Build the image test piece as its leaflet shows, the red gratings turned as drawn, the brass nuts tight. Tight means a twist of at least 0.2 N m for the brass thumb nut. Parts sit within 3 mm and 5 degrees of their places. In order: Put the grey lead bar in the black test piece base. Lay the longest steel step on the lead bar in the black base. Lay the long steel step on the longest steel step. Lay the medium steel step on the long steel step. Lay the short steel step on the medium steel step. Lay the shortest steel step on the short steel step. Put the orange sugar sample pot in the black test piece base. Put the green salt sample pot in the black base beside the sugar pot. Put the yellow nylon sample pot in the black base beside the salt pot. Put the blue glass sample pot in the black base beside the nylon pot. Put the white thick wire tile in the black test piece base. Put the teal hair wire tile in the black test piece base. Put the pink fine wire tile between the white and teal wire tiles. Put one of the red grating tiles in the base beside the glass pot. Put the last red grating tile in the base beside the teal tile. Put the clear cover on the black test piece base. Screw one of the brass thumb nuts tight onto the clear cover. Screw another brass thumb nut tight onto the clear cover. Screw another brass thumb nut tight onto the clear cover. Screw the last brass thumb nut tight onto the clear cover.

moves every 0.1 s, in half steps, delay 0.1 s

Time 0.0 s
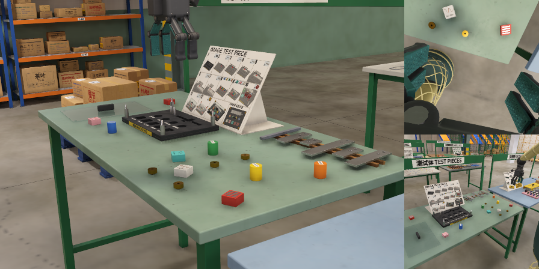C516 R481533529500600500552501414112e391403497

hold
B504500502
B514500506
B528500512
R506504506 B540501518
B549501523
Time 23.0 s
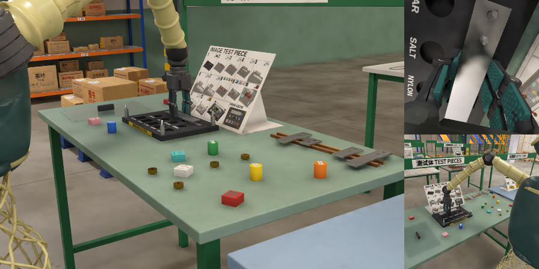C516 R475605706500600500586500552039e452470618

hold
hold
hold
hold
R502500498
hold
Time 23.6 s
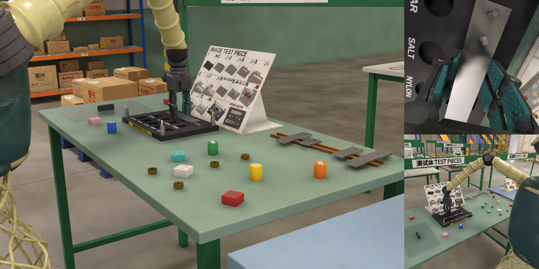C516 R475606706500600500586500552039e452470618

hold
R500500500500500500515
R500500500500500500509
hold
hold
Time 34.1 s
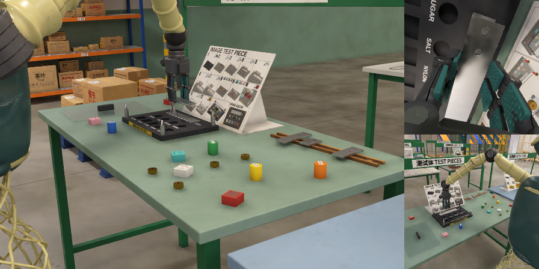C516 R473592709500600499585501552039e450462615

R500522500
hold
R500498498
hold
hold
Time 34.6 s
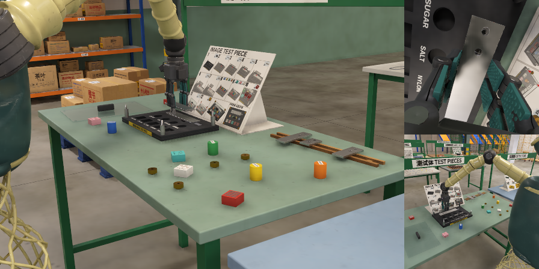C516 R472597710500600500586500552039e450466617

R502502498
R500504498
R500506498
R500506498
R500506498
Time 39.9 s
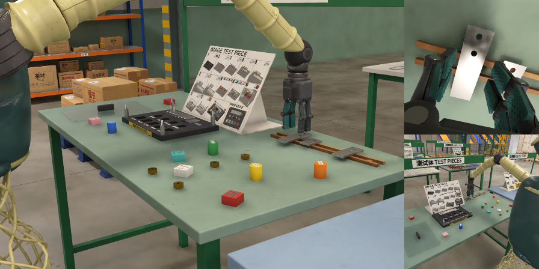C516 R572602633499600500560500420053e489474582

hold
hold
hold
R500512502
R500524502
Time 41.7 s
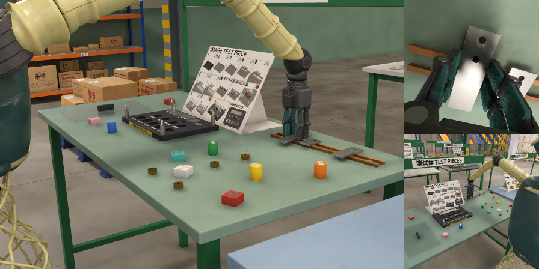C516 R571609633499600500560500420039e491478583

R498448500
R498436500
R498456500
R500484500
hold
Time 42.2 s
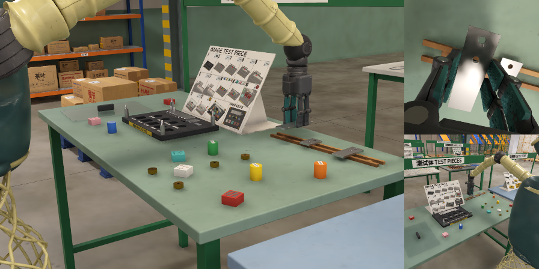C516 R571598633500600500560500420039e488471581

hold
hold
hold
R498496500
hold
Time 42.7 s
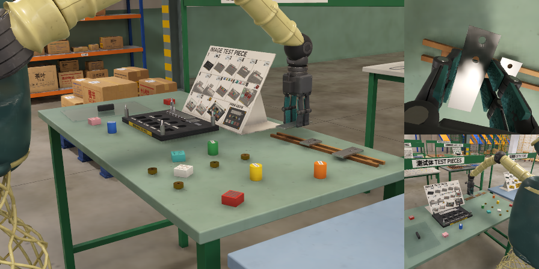C516 R571598633499600500560500420039e488471581

hold
R490482501500496500500
R476466502500490500500
R442458505500484498500
R406464507500476500500
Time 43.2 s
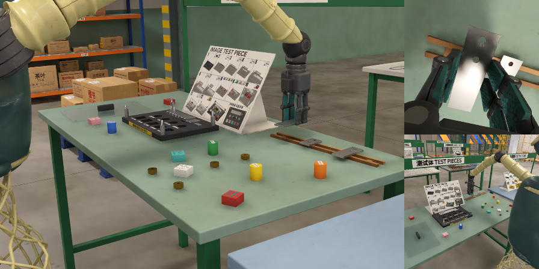C516 R569595633500600500563500422039e487467580

R385474511498470500500
R379486514498466502500
R377494524498462502500
R380496533500460502500
R387496549500460502500
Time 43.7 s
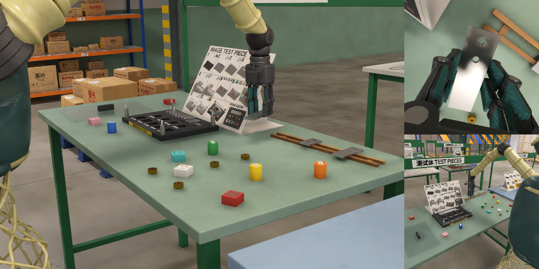C516 R539590637500600500583500444039e474448580

R393496565500458502500
R402498578498456502500
R411496587500454500500
R417496593500456500500
R421496596500456502500
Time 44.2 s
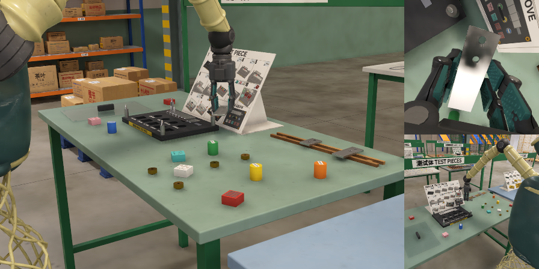C516 R511589655500600500598500482039e463444589

R423496598500456502500
R426496600502458502500
R426498600502460500500
R428496602502460500500
R430498604502464500500
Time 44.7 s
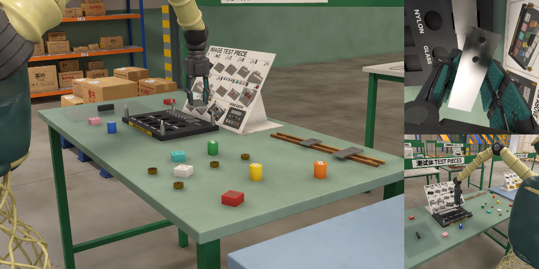C516 R490588682500600499597500522039e456450601

R434500601500468500500
R435512597500470502500
R443526587502476500500
R466536553502488500500
R487534517
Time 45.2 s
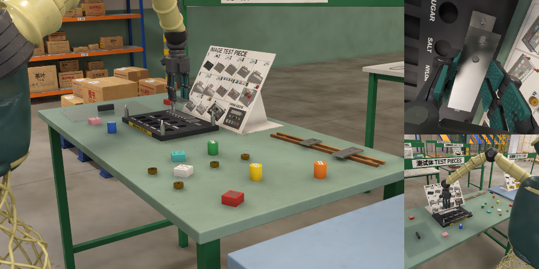C516 R473591709500600499586501551039e449463616

R500520500
R502506498502500500500
hold
hold
hold
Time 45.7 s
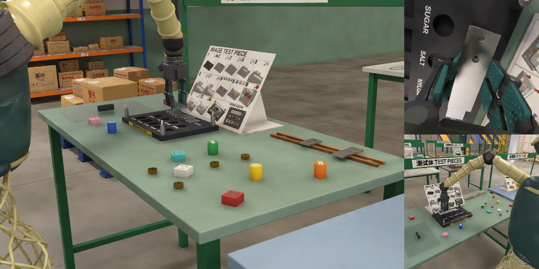C516 R471596712500600500586500552039e449467618

hold
R502498498
R502498498
hold
hold
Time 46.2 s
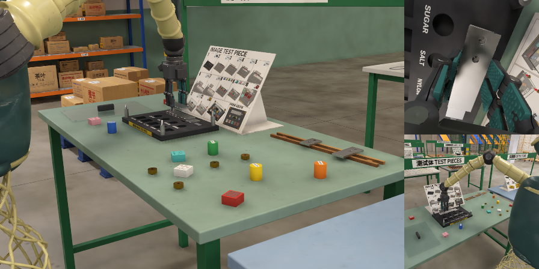C516 R471596712500600500586500552039e449467618

R500502500
R498506502498500498500
R498508502
R498506500
R500506498
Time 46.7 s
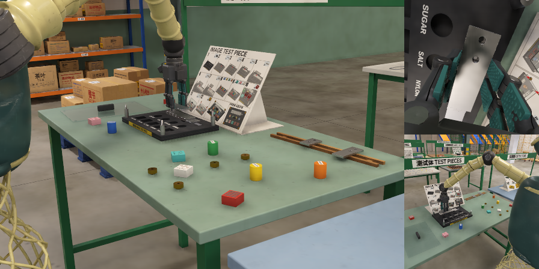C516 R471598712500600499586500552039e448468619

R502508498
R500512500
R500516500
R500514498
R500510498
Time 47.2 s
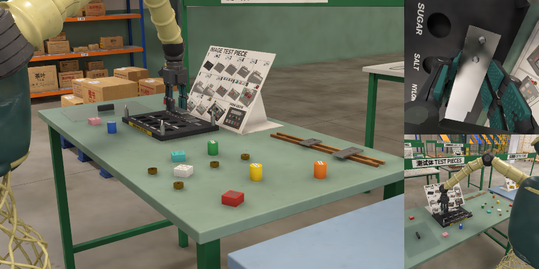C516 R471602712500600499586500552039e449470620

R500508498
R500506500
R500502500
hold
hold
R500502500500500500515
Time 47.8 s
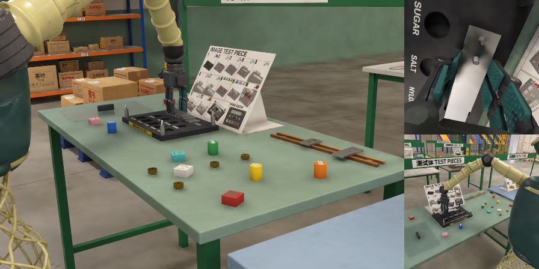C516 R471603712500600499586500552039e449471621

R500502500500500500509
hold
hold
hold
hold
R500480498
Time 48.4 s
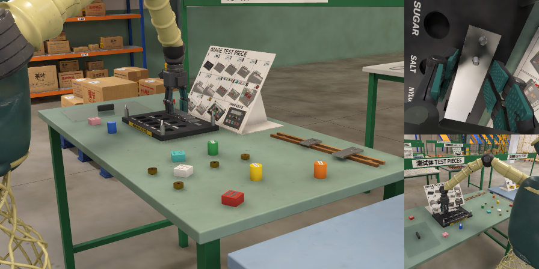C516 R471604712500600499586500552049e449472621

R500456498
R504420496500506500500e500454476
R511396489500512500504
R530388474500516500500
R548400452498520500500
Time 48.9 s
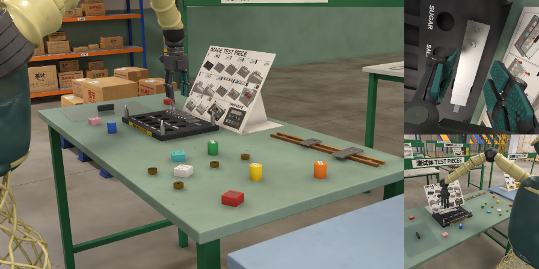C516 R473585710501600500588499547053e448461616

R573432432498522502500
R588466421500524502500
R596488414500526500500
R593498412498526500500
R593498410498526500500
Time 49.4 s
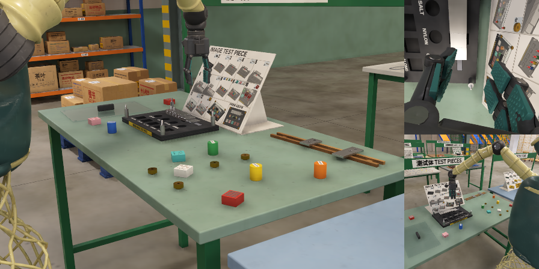C516 R495572690500600500597500525053e455448600

R595498410500528500500
R593500412500528500500
R593500412498530500500
R593498412498530498500
R593498412500530498500
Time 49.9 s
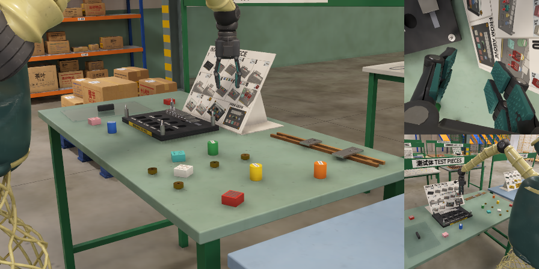C516 R521572665499600500600501498053e466445586

R593498412500530500500
R595500410500532500500
R593500412498532498500
R593498412498530498500
R592498415500530498500
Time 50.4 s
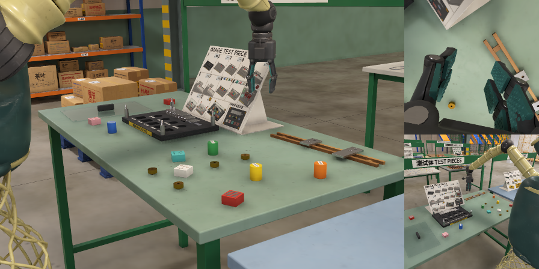C516 R547572640499600500595501469053e476446573

R593500412500530498500
R593500412500528500500
R593500412500528500500
R591498413498528498500
R591500413498528498500
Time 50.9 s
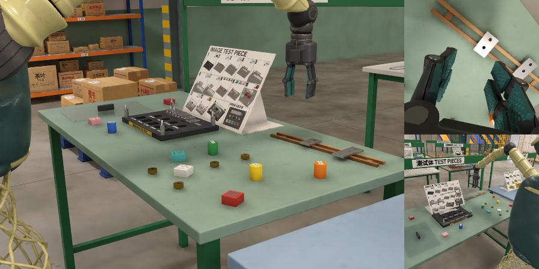C516 R571572618499600500584501446053e487451561

R592506415500524498500
R592516417500524498500
R579548428500522500500
R562582443500520498500
R539606463500520498500
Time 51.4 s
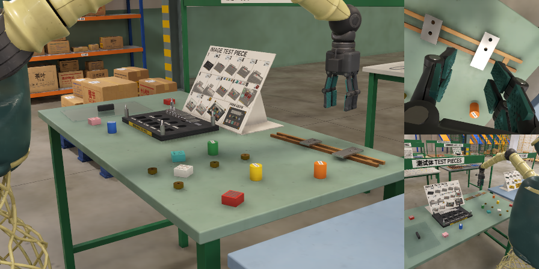C516 R597579594499600500567501426053e498465552

R519610480500516498500
R506586494500508498500
R498554500
R496524502
R496506502
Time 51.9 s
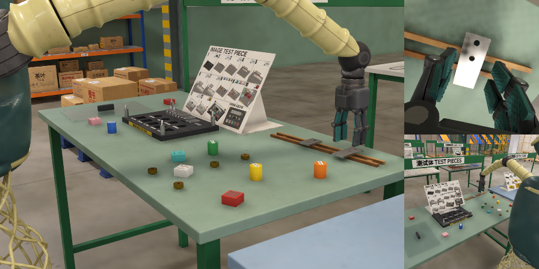C516 R602602589499600500560501420053e505482553

hold
hold
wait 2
R498498502
R496498504
hold
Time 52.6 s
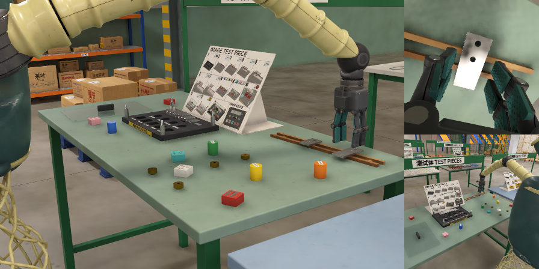C516 R601602590500600500560500420053e505482554

hold
hold
R500512498
R500526498
R500534500
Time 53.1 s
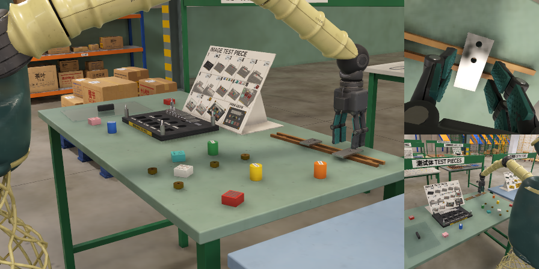C516 R601604590500600500560500420053e505483554

R500530500
R498516500
hold
hold
R498498500500500500460
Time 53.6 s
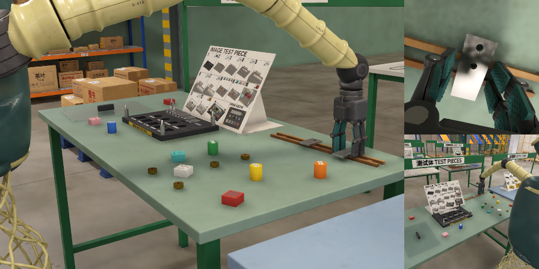C516 R601609590500600500560500420053e506487554

R500498500500500500460
R500498500500500500460
R498500500500500500460
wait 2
R498498502
R498486502
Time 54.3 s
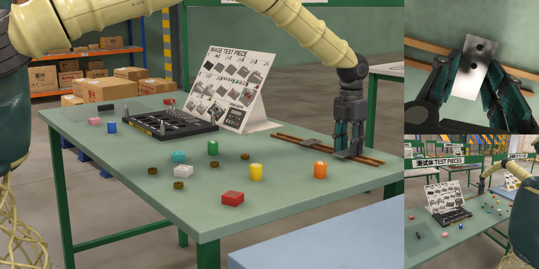C516 R601609590500600500560500420039e506487554

R498470500
R500448500
R498436500
R498454500
hold
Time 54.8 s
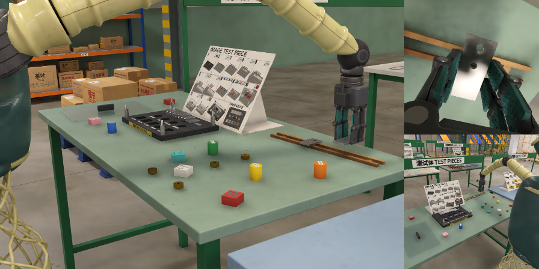C516 R601598590500600500560500420039e505480553

hold
hold
R485488509500498500500
R466478521500494500500
R437476539500488500500
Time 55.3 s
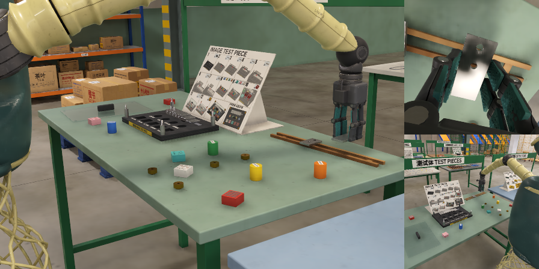C516 R599597591499600500561501421039e504478553

R412482555500482500500
R397486562498478500500e462434521
R391488565498476500500e462440523
R391490567500474502500e460446527
R393492571500472502500
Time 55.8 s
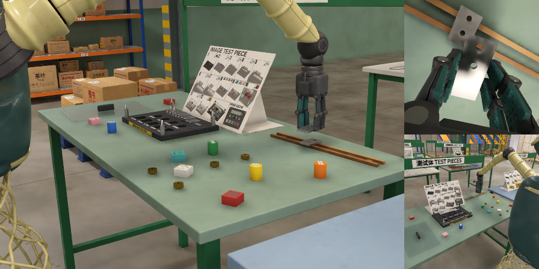C516 R574594606500600500575499434039e494462559

R394492575500470502500
R396492576500468502500
R400492576500468500500
R400492580500466500500
R402492584500466502500
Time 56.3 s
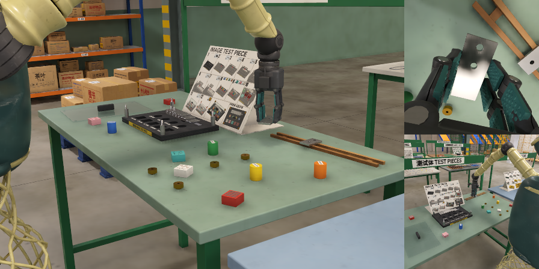C516 R546592627501600500591499459039e483451569

R404492586500466502500
R408492585500466502500
R408492585500466500500
R409492587502466500500
R409492591502466502500
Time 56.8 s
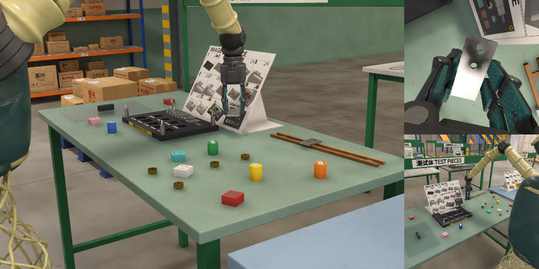C516 R522590648500600499599500488039e472447581

R413492591500466502500
R415494593500466500500
R419492597502468500500
R419492599502470502500
R423492598500472502500
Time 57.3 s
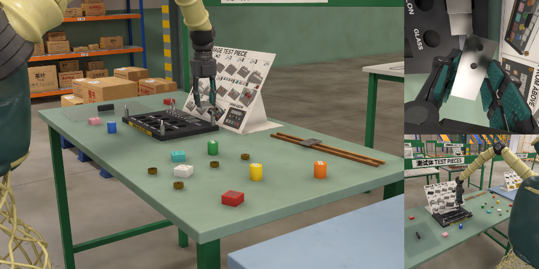C516 R496588677500600500597500523039e462449595

R426494602500472500500
R428494604502474500500
R428500602502476500500
R433514596502480500500
R442532585502482500500
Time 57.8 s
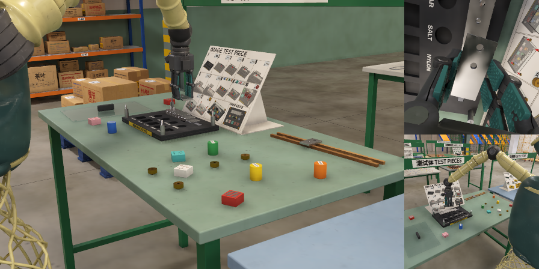C516 R476588705500600500589500546039e453458610

R466542551
R487540517502496500500
R500522498
hold
hold
